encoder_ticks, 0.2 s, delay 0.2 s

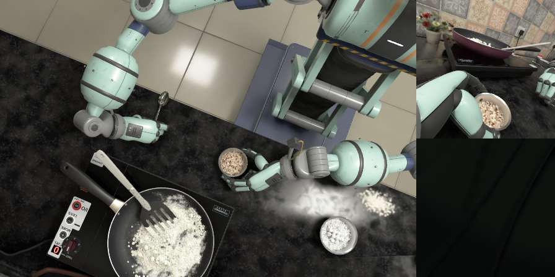R joints 42 61 -46 64 113 -103 -89, 413 -452 -3, -35 9 -93, -4 99 11, 0, tips 18 35 105, 19 53 108, 6 44 69, -10 41 61. L joints 30 9 -60 104 -159 50 -104, 438 -198 27, -17 -77 -62, -98 21 1, 68, tips 15 -7 124, 23 -94 125, 6 -87 125, -10 -41 61. Torso joints 462. Camera 569 -227 1111, -15 -6 -99, -38 92 0
2521,2747,1529,2782,3329,876,1031,0,18,35,105,19,53,108,6,44,69,-10,41,61,2388,2154,1360,3237,239,2617,867,68,15,-7,124,23,-94,125,6,-87,125,-10,-41,61,462

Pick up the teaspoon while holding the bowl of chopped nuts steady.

2522,2751,1532,2787,3332,874,1036,0,18,37,105,20,51,107,6,44,69,-10,41,61,2388,2153,1360,3237,239,2618,867,54,16,-11,124,23,-93,125,6,-84,125,-10,-41,61,462
